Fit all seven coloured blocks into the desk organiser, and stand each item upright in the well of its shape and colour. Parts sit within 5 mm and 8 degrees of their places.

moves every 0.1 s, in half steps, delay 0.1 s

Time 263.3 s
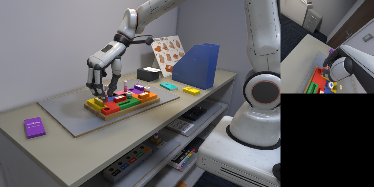C522 R469576438496600501423498437011t521550677i534582678m508583678r485561579l469560572e576468420

R503512500
hold
hold
R502498501
hold
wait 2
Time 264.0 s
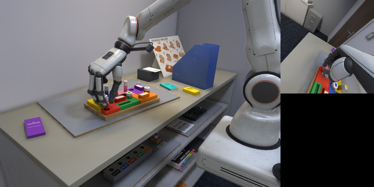C522 R469580437497600501423498436011t521550677i534582678m508583678r485561579l469560572e575469421

R503500500
R501504498501502498500
R501506498
R502508501
R502510501
R503510500
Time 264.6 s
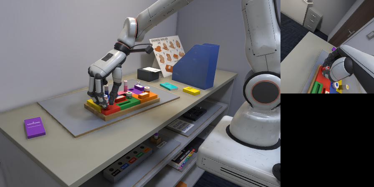C522 R469582437498600501422499437011t521550677i534582678m508583678r485561579l469560572e574469421

R503510500
R503508500
R502504501
hold
hold
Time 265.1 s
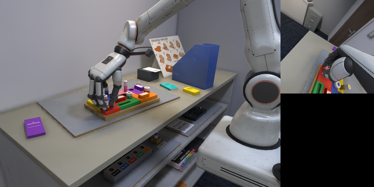C522 R469584437498600501422499437011t521550677i534582678m508583678r485561579l469560572e573469422

Rt500515496
Rt500507498i499496499m500496499
Rt500499500i500501500m500501500
hold
Rt500499500i500502500m500502500
Rt500498500i500502500m500502500
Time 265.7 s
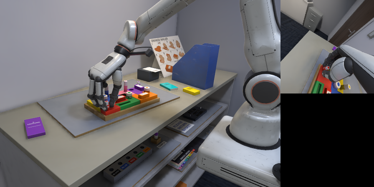C522 R469584437498600501422499437014t521548677i534583678m508585678r485561579l469560572e573469422

Rt500497500i500503500m500503500
Rt500492499i500507499m500507499r500499502l500499502
Ri500506500m500505500r500497509l501496505
Rt500496500i500504500m500503500r500498506l501498506
Rr501496506l501498508
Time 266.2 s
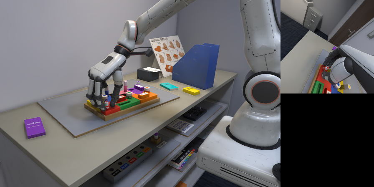C522 R469584438498600501422499437028t521542676i534590678m509591678r486559582l469558574e573469422

R501494498t500501501r501497505l501499506
R501488498t500501500l501499505
R503482500r500500503
R503480500r500501502l500500502
R502486501
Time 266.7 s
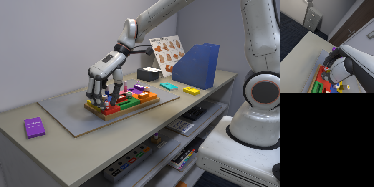C522 R469582437498600501422499437028t521542677i534591678m509592678r486556591l470556583e574469421

Rr499501502
R502498501498500499500
hold
hold
R503492500t500499500i500501500m500501500
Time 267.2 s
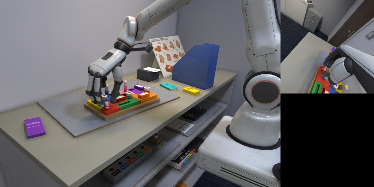C522 R469581437498600501422499437028t521542677i534591678m509592678r486557593l469556585e574469421

R503484500
R504466508500504500500t500499500i500501500
R509444521500508500500
R518442541500514500500
R525458563500522500500
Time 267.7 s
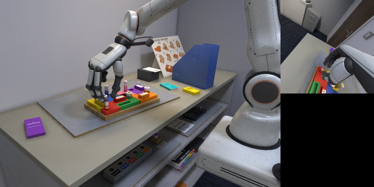C522 R470574439498600501420499439030t521541677i534592678m509593678r486557593l469556585e578468420

R531480578500530500500
R533490588500534500500
R535498589500534500500
R535500589501532498500
R535500592501534498500
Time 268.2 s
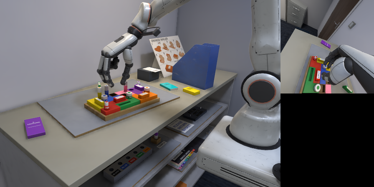C522 R478568460498600500407498463031t521541677i534592678m509593678r486557593l469556585e584466420

R535500589501534498500
R535500589501534498500
R535500589501532498500
R535500592501534498500
R535500592503534500500
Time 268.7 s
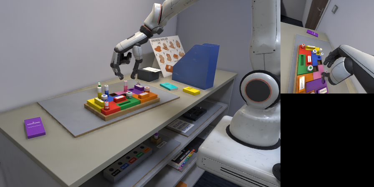C522 R487568485498600499400498494031t521541677i534592678m509593678r486557593l469556585e586467423

R535506589503534500500
R534514591503534497500
R531536584503532497500
R528562573503528500500
R522580555503520500500
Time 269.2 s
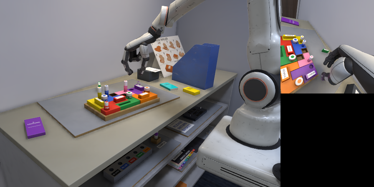C522 R495572509499600499403499525031t521541677i534592678m509593678r486557593l469556585e584468429

R513584532503512500500
R505564512503506500500
R503536503
R501516498
R500506497
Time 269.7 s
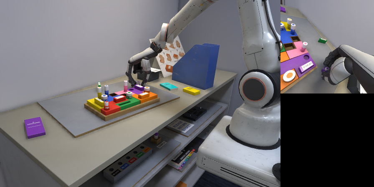C522 R498589518499600499407500536031t521541677i534592678m509593678r486557593l469556585e580471438

hold
hold
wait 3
R501500498
hold
hold
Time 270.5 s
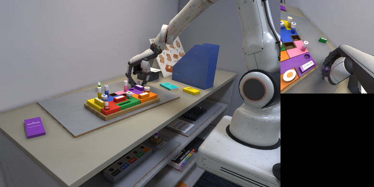C522 R498590518499600500406499535031t521541677i534592678m509593678r486557593l469556585e580472438

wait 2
R503498500
hold
R501496498
R501496498
hold
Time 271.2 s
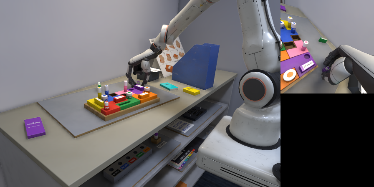C522 R498590518499600500407499535031t521541677i534592678m509593678r486557593l469556585e580472438

hold
Rt500505500i500494500m500494500
hold
Rt500505500i500494500m500494500
Rt500504500i500494500m500494500
Rt500504500i500494500m500494500
Rt500504500i500494500m500494500
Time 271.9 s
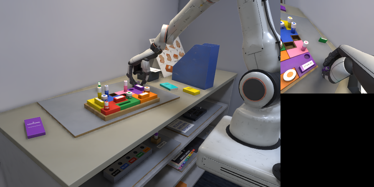C522 R499590518499600500406499535018t521546677i534585678m509585678r486557593l469556585e580472438

Rt500499500i500494500m500499499
Rt500504499i499498499m500497498
Rt501510497i499497498m500495497r500501498l501500498
Rt501514496i499497498m500494498r500500496l501501496
Rt501512497r500500496
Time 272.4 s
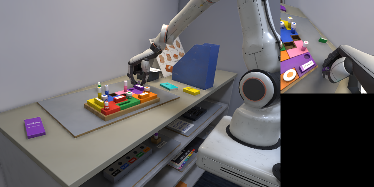C522 R499590518499600500406499535013t521547677i534580678m509582678r486557593l470556584e580472438

Ri499495498r500500496l501501496
Rr500501496l501501497
Rr500501496l501501497
Rr500501496l500501497
R501494498
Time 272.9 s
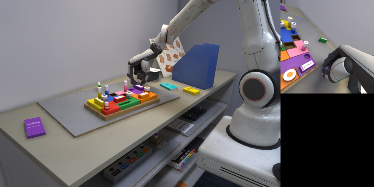C522 R499590518499600500406499535012t522548677i534580678m509582678r486558586l470558578e580472438

R500484497503502500500r500501496l500501497
R499464492503506500500
R496438483500512500500r500501497l500501497
R495428475500520500500t501511497m500493497r499502498
R490436465502528501500t501513496i499494498l500500498
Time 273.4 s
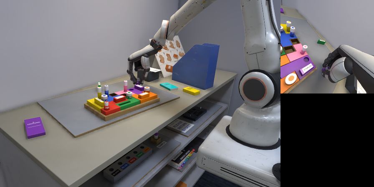C522 R498583516499600501408499540012t522548677i534580678m509582678r486559581l469559574e582469433

R488458458502532501500t501514495m499492496r499502499
R488480458500530500500t501515495i498493498
R487494460500526500500m499491496r500501499
R487498460502524501500m500492497
R486500457502522501500
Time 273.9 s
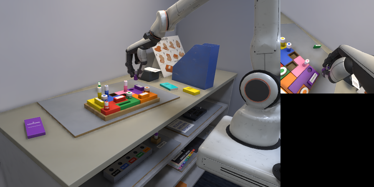C522 R495573506498600502422498563011t522549676i534580678m508582678r485561580l469559572e588466420

R487500460502520501500
R487502460502520501500
R488516464500516500500
R491526474500510500500
R496528486500506500500
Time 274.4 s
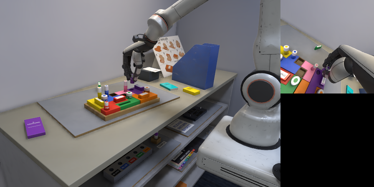C522 R491575495497600504435496576011t522549676i534580678m509582678r486561579l469559572e590465415

R499522492t501513497
R501512496t501512497i499494498m500493497
R501504498t500510497i499495498m500494497
hold
hold
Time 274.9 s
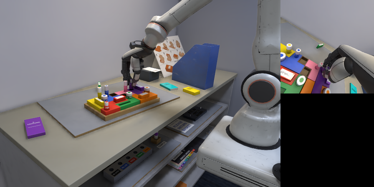C522 R490580493497600504437496577011t521548676i534580678m509582678r486561579l469559572e589465416

Rm500494498
hold
hold
hold
R501502498
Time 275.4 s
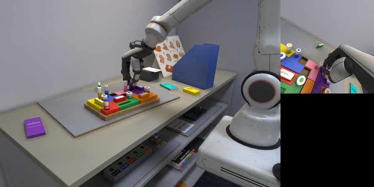C522 R490580493498600504437496577012t521548676i534580678m509582678r486561579l469559572e589465416

R501506498
R501510498501500498500
R500510500
R500510500
R500510500
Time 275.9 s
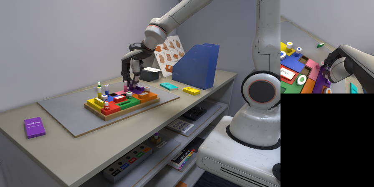C522 R490582493498600504437496577012t521548676i534580678m509582678r486561579l469559572e588466417

R501508498
R503504500
hold
hold
R500498500t501509498i499496499
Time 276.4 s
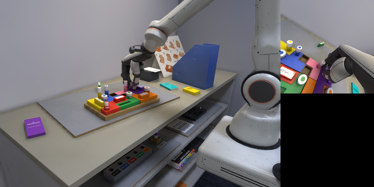C522 R490584493498600504437496577012t521548676i534580678m509582679r486561579l469559572e587466417

Rt501504499i500498500m500497499
Rt500499500i500501500m500501500
hold
Rt500499500i500502500m500502500
Rt500498500i500502500m500502500
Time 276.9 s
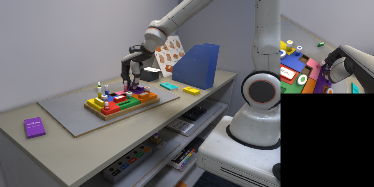C522 R490584493498600504437496577015t521546677i534582678m509584679r486561579l469559572e587466417

Rt500496500i500504500m500504500
Rt500494500i500508500m500508500r500498506l501498505
Rt500496500m500506499r500498505
Rt500499500r500497510l501497508
Ri499502500l500499505
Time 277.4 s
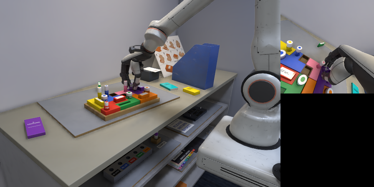C522 R490584493498600504437496577029t521541677i534590678m509591678r486559584l469557577e587466417

R503484500r500500505l500500504
R503462500r500500503l501500502
R501446498r500500503l501500502
R501446498l501500502
R501462498r500500502l500500502
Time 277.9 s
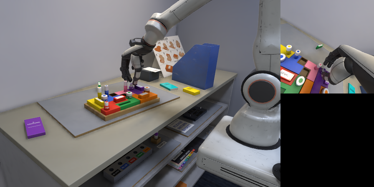C522 R490576493498600504437495577029t521542677i533591678m509591678r486557592l469556583e590465415

hold
Rl501499501
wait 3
R502498501
hold
R502500501
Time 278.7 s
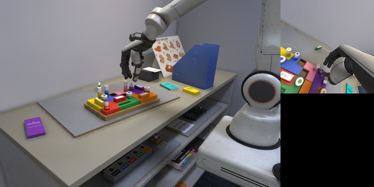C522 R490573493498600504437496577029t521542677i533591678m509591678r486557594l470555584e592465414

R502500501
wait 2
Ri500501500
Rt500492502i500511503m499492495
Rt500473504i497527504m498475475
Rt500457501i493545500m499470450
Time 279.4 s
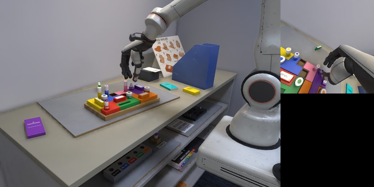C522 R490573493498600504437496577031t521540677i533594679m509590677r486557594l470555584e591465414

Rt501455497i491539497m500481441
Rt500469495i492527495m502496458
Rt500484496i495513496m501501480
Rm501501493
Rm500500497
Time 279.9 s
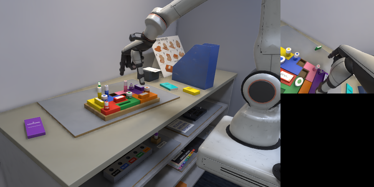C522 R490573493498600504437496577096t521486676i523646677m509562608r486557594l470555584e591465414

Rt500507502i499498501
R499492502t500513502i499492501
R492484504500502500500t500517501i499488501
R477478512499508502500i500488500
R458474519499514502500t500509500i500489500
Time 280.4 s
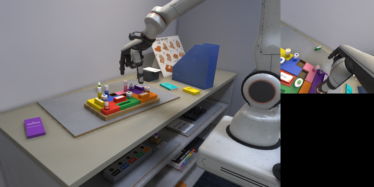C522 R489571493498600504437496578081t521498677i521638678m509562606r486557594l470555584e591465414

R437480528498520499500t500511500i500488500
R422490537498524499500t500514500i500488500
R414500540498526499500i500488500
R417504540499526502500t500503500i500496500
R414520540499526502500t500502500i500496500m500500499r500500499l500500499
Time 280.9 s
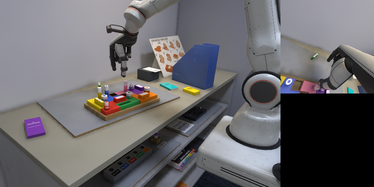C522 R472568501499600502453498588053t521515677i521619678m509562606r486557594l470555584e575469423

R416540541500526503500t500499500i500499500m500501500r500499500l500500501
R426560535502522501500t500504500i500495500m500501500
R440568528502518501500t500501500i500499500m500500501l500500501
R462554518502512501500t500507500i500493500m500499498r500501498l500501498
R481532510502506501500t500503500i500499500m500499500r500501500l500500499
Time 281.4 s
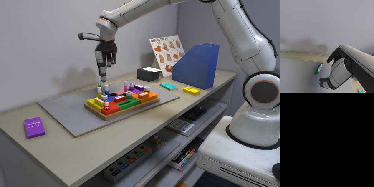C522 R451579511500600500474500596049t521518677i521613678m509562605r486556594l470555585e551482434

R495510503502502504500t500504500i500495500m500500499r500500499
R502504501t500499500i500502500m500500501r500500501l501500501
R502500501502500501500t500499500
hold
hold
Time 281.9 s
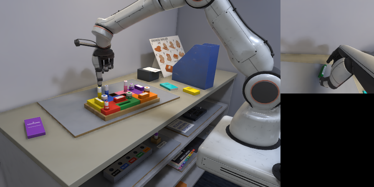C522 R448584512499600500477499597044t521521677i521611678m509562605r486557594l470556584e548486436

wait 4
R504496498
hold
hold
hold
R500504500
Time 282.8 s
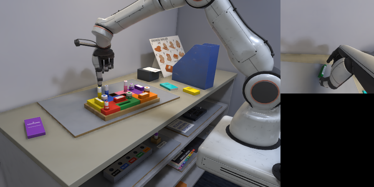C522 R448584512499600501477499597045t521521677i521612678m509562605r486557594l470556585e548485436

R501510498498502499500
R501516498
R501516498
R503516500
R503512500
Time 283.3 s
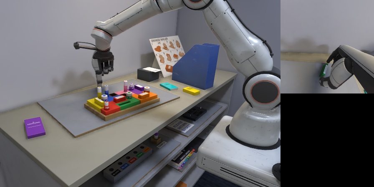C522 R448588512500600500477500597045t521521677i521612678m509562605r486557594l470556585e547487436

hold
hold
hold
Rt500506500i500495500
hold
Rt500506500i500495500
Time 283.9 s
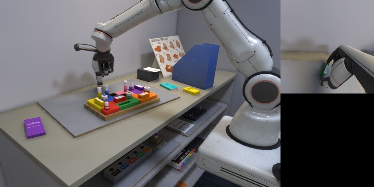C522 R448589512500600500477500597044t521522677i521611678m509562605r486557594l470556585e546487437

Rt500505500i500495500
Rt500504500i500495500
Rt500504500i500494500
Rt500502499i500497499
Rt501507499i501493499m500500497r500500497l500500497
Rt501512498i501488498m500499495r500500496l501500496
Rt501513498r500500496
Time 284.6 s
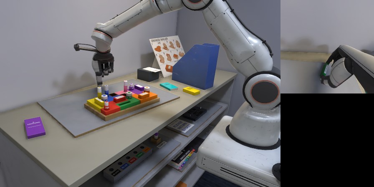C522 R448589512500600500477500597034t522528677i521604678m509562605r486557593l470556584e546487437

Rt500514498i501487498m500500495r500500496l501501496
Rm500500495r500500496
Rr500500496l501501497
Rt501513498m500500496r500501496l500501497
Rm500500496r500501496l500501497
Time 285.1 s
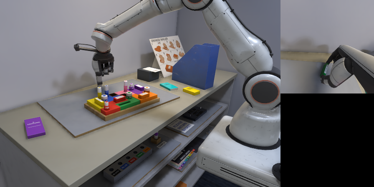C522 R448589512500600500477500597032t521529677i521604678m509561596r486557587l470557578e546487437

R501496498
R501490498m500501497r499501496l500501497
R504474495500502500500
R509450489500506500500m500502498r499502498
R516428477500512500500
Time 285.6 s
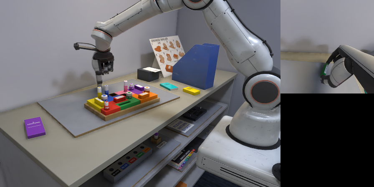C522 R448587511500600500478500598032t521529677i521604678m509562591r486558581l469559573e547486436

R526412462500518500500m500502498r500502499l500501499
R532416449500524500500
R537428440500530500500
R540452437500532497500
R541474435498532496500
